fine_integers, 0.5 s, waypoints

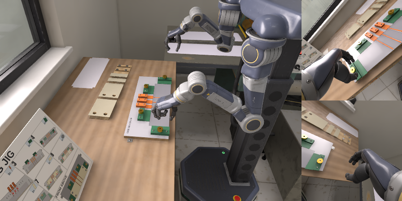R 337 -339 997, 0 0 -100, 94 -34 0, 37, tips 15 21 125, 24 73 126, 6 72 125, -10 41 66, -21 39 59. L 395 193 914, 1 -1 -100, -97 25 -1, 36, tips 15 -21 124, 24 -72 125, 6 -72 125, -10 -40 66, -21 -39 60. Base. Camera 448 966 1578, 1 -80 -60, -100 -2 1
33735,-33938,99715,-25725,-18020,22,3677,1536,2071,12460,2356,7260,12562,589,7236,12532,-995,4052,6584,-2132,3908,5925,39548,19350,91403,-19190,24861,-140,3644,1535,-2096,12429,2383,-7233,12529,588,-7247,12499,-975,-4021,6570,-2142,-3910,5967,0,0,0

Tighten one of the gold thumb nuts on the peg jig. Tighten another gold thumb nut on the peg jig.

34147,-34040,99527,-25705,-18007,51,3688,1511,2025,12465,2342,7176,12564,585,7215,12539,-1002,4068,6612,-2101,3910,5924,39902,19211,91244,-19205,24889,-105,3675,1561,-2024,12424,2380,-7238,12527,585,-7253,12496,-978,-4022,6572,-2124,-3911,5997,-1938,1990,-732
